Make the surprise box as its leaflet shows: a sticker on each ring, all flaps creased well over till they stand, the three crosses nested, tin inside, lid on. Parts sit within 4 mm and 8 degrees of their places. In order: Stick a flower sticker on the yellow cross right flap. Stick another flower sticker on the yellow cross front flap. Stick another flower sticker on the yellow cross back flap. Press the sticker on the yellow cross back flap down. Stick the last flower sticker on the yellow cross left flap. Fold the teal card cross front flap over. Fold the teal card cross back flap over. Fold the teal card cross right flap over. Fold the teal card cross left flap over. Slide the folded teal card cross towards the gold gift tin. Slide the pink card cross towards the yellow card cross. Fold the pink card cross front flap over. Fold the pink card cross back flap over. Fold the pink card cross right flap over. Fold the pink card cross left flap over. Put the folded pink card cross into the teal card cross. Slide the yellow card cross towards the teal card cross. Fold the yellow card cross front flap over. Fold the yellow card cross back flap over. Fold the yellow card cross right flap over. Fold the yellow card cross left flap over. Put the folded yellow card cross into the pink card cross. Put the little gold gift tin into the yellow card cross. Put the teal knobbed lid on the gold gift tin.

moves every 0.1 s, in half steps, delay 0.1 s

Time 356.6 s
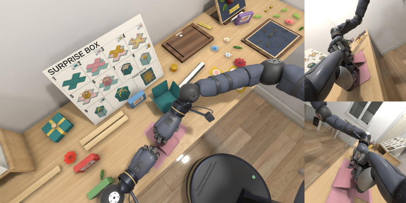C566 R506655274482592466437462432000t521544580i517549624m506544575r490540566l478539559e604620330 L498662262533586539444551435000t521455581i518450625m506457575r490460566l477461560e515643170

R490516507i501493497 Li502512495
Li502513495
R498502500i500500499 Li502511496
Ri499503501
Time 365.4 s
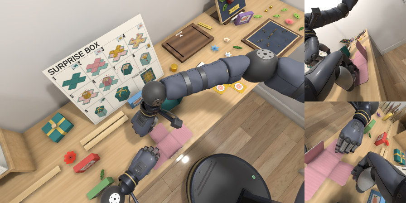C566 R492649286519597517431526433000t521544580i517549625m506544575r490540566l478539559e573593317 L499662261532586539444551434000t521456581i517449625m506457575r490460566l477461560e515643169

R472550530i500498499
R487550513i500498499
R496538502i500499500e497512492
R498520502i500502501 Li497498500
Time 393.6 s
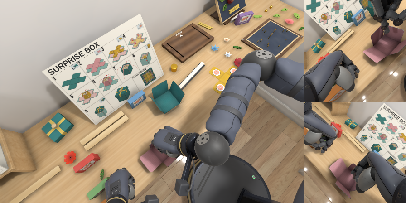C566 R504636264492599485415501553000t521544580i518548625m506544575r490540566l478539559e578598321 L477648239518598493542486410000t521456581i518453624m506457575r490460566l477461560e506629152

R564512555492506531500 L526512524
R562518550492506529500 L522510522
R547538537490506523500 L515508515
R528560522489504517500e576544519 L511508509502502500500
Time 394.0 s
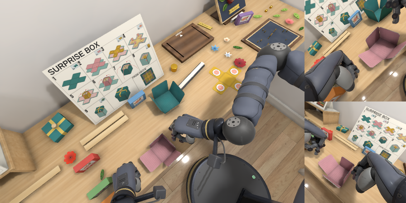C566 R517640275470593480420486558000t521544580i518548625m506544575r490540566l478539559e598605333 L482651243517598492541486410000t521456581i518453624m506457575r490460566l477461560e506631155

R511576507491502511500e546542503 L509508509
R496576494492500507500 L509506511
R485560487 L511506509
R483540485 L511506509
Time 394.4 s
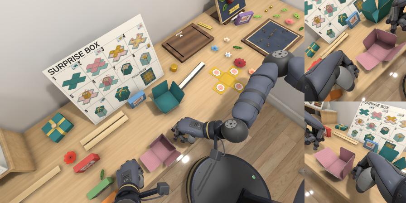C566 R518656276463589474421485560000t521544580i518548625m506544575r490540566l478539559e609615335 L484652246517598493540487409000t521456581i518453624m506457575r490460566l477461560e507632157

R485518487 L513506511498500500500
R491504491 L515502515
R496498496 L517492517492506499500
L517482519486514499500
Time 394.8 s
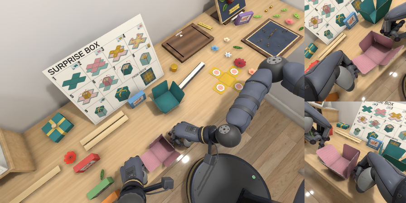C566 R515659273463589474421485560000t521544580i518548625m506544575r490540566l478539559e607619332 L487653248517598491540485409000t521456581i518453624m506457575r490460566l477461560e507633159

Ri499500500 L522476522486516503500
L528476526490514507500
L534480530492512505500
L537486533494510502500
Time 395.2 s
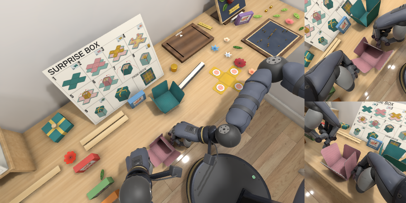C566 R515659273463589474421485560000t521544580i517548624m506544575r490540566l478539559e606619331 L492648253513597481530477407000t521456581i518453624m506457575r490460566l477461560e504631168

L537494533
L532500530502500500500i499498501
L519506517514494497500
L508512501525488492500
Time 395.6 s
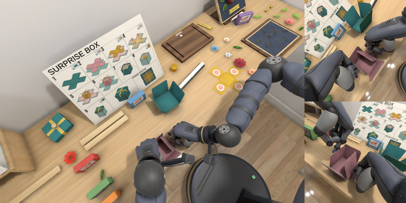C566 R515659273463589474421485560000t521544580i517548624m506544575r490540566l478539559e606619331 L499647260512597480528478407000t521456581i517452625m506457575r490460566l477461560e504631176

L500514494525486492500
L498512494520488493500i500501500
L500510496518490493500
L502510498518492493500
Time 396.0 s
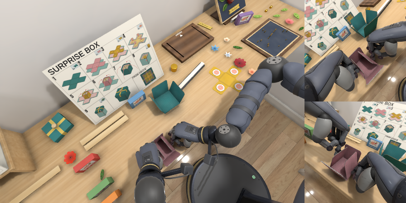C566 R515659273463589474421485560000t521544580i517548624m506544575r490540566l478539559e606619332 L500650260520598501536493407000t521456581i517452625m506457575r490460566l477461560e510637166

R502502502 L502508498518492493500e526524476
R504506502 L502508498518492493500
R504508504 L504508502518492493500
R504506504 L504506502518492493500
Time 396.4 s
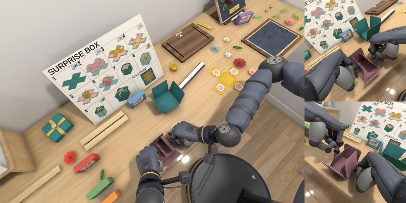C566 R516660273463589474421485560000t521544580i517548624m506544575r490540566l478539559e607619332 L500652260524596513541502409000t521456581i517453624m506457575r490460566l477461560e514641162

R504506504 L504506500518490493500i500499500
L504506500518490493500
R502502502 L504506502518490493500i500498501
R504502504 L506506504516492495500
